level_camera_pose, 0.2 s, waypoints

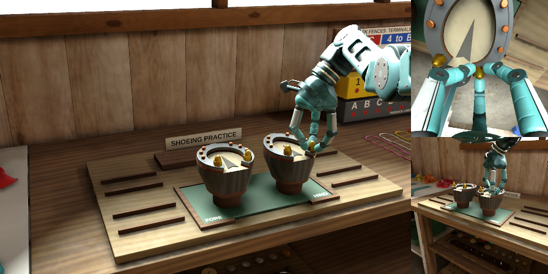R 254 387 904, 0 100 0, 98 0 21, 16, tips 0 -16 153, 13 8 154, -15 9 153. Base. Camera 1417, 0 38 92, 100 0 0
R563597476500600500598500521016t500500500i500500500m500500500 B500500500

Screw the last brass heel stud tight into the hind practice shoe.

R563597476500600500598500520000t500521489i476486483m525485483
